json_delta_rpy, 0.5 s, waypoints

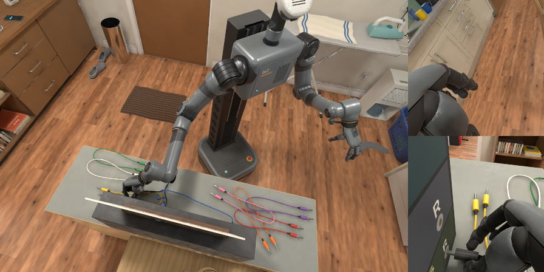R 210 -784 42, 37 -34 -86, -81 -58 -12, 5, tips 15 31 123, 25 60 124, 6 45 63, -14 43 56. L 524 188 165, 0 0 -100, -100 0 0, 96, tips 17 13 122, 29 -106 123, 6 -107 125, -18 -107 121. Base. Camera 608 -681 1076, -43 30 -85, 50 86 5

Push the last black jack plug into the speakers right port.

{"right": {"position": {"x": -13.7, "y": 11.3, "z": -2.6}, "rotation": {"roll": 2.0, "pitch": -5.2, "yaw": -11.1}, "thumb": {"thumb_x": 0.2, "thumb_y": 0.7, "thumb_z": 0.0}, "index": {"index_x": -0.1, "index_y": 0.2, "index_z": -0.1}, "middle": {"middle_x": 0.0, "middle_y": 0.0, "middle_z": 0.8}, "ring": {"ring_x": 0.1, "ring_y": -0.3, "ring_z": 0.2}}}
